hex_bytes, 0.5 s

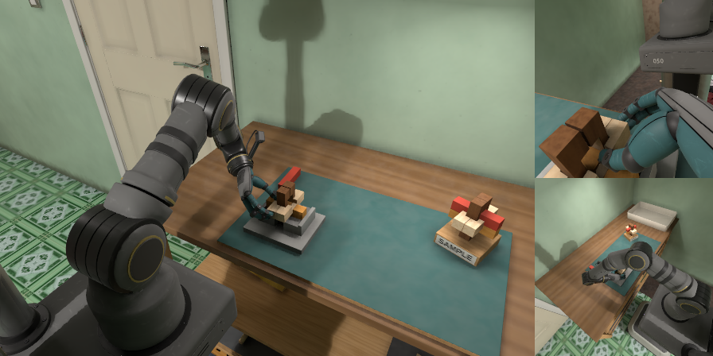R -12 557 666, 76 58 -29, -40 6 -92, 39, tips 14 14 104, 17 66 105, 3 66 106. Base. Camera 1462, -2 58 81, 100 4 0

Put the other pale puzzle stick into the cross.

8117F47B48647FC7E16BB7D57E680180180B8007FF80E800800800800
